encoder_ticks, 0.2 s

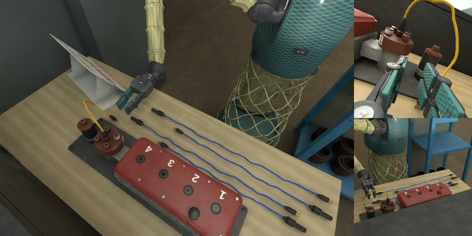R joints 157 65 -17 115 -32 49 142, 728 -647 953, 97 -21 -15, -20 -98 9, 30. Torso joints 603. Camera 1123 -275 1566, -55 -20 -81, -35 94 1
3840,2785,1851,3361,1685,2602,3664,30,603

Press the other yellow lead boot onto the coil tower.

3890,2785,1757,3358,1619,2567,3737,30,603
